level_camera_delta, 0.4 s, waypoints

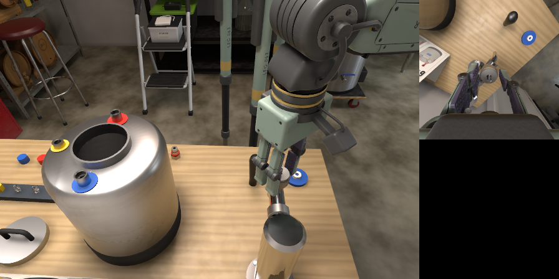R 101 345 280, 0 100 0, 83 0 56, 42. Base. Camera 553, -3 69 72, 100 4 0

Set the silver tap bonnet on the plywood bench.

R500500500500573500483 B500500500
